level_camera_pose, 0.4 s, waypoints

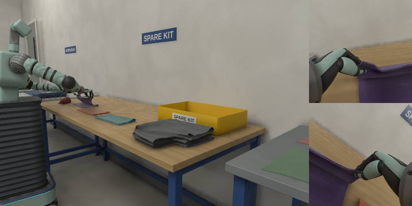R -551 267 1927, 19 88 43, 73 -42 53, 0, tips 11 31 105, 18 37 104, 3 39 106. L -711 278 2113, 68 71 -19, -53 29 -80, 0, tips 13 -33 105, 19 -42 106, 2 -40 105. Base. Camera 349, 0 16 99, 100 0 0
R362567732519588543573458553000t500500500i500500500m500500500 L322569778568571481447529420000t500500500i500500500m500500500 B500500500

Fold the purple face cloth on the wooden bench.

R359571728525585547572452549000t506532484i497483490m502490494 L320573776567573487448534422000t503470484i497521489m502509495
